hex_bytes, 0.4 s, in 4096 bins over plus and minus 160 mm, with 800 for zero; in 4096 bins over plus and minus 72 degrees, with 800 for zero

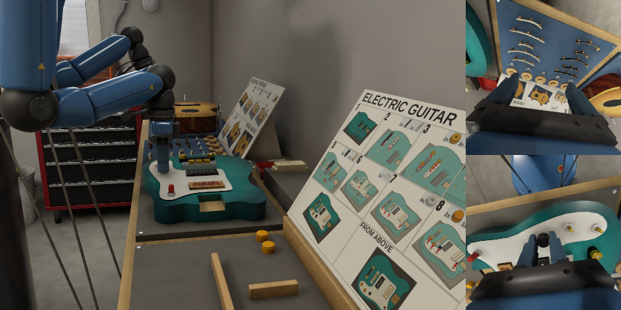R -179 311 954, 0 100 0, -20 0 98, 26. L -248 195 1315, 35 93 12, -33 0 94, 94. Base. Camera 1260, 0 28 96, 100 -1 0

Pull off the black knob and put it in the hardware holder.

8008017A1800800800D75800800800800800800000800800800
